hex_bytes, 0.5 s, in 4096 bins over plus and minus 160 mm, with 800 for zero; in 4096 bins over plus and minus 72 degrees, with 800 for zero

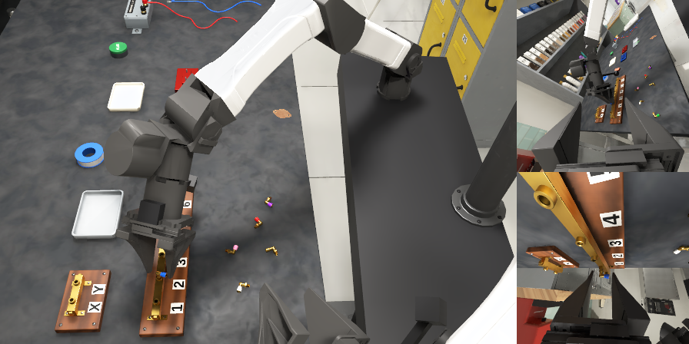R -139 642 370, -19 70 -68, 96 0 -26, 32. L 44 481 243, -55 21 81, 67 68 29, 75. Camera 696, 1 75 66, 100 -1 0

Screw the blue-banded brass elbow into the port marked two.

7FA8118087FD801802AAA800800800800800800000
